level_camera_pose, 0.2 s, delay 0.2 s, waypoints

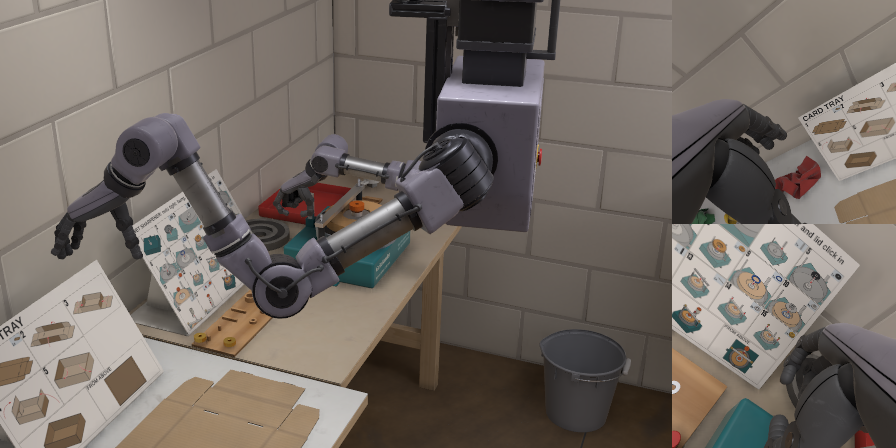R -123 1035 2234, 0 100 -3, -93 1 38, 18, tips 16 23 108, 23 69 109, 5 44 74, -11 40 66, -27 37 59. L -392 675 1335, 0 100 0, 97 0 -24, 96, tips 15 12 123, 26 -105 124, 5 -106 125, -16 -106 122, -40 -102 103. Base. Camera 1202, -1 43 90, 100 1 0
R469759808500600497407501538018t500500500i500500500m500500500r500500500l500500500 L402669584500600500597500476096t500500500i500500500m500500500r500500500l500500500 B500500500

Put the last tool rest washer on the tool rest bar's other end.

R460775792500600497407501537018t500499500m500500499l500500499
